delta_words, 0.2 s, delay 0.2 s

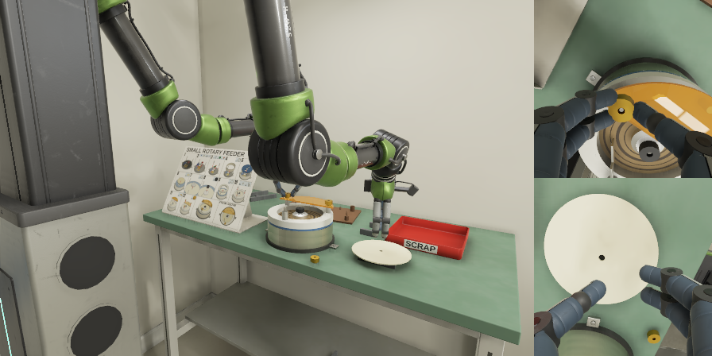R 300 310 811, 0 100 0, -29 0 -96, 31, tips 0 -25 145, 12 24 147, -12 24 147. L 70 272 1067, -7 100 0, 99 7 -8, 13, tips 0 16 145, 12 -14 146, -12 -15 146. Base. Camera 409, 0 20 98, 100 1 0

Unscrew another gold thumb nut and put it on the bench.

R left 1 tipaway 0 close 1t500500500i500501500m500500500 L up 1 away 1 tipaway 1 ccw 25 tipright 1 close 13t500485494i500509496m500510496 B500500500
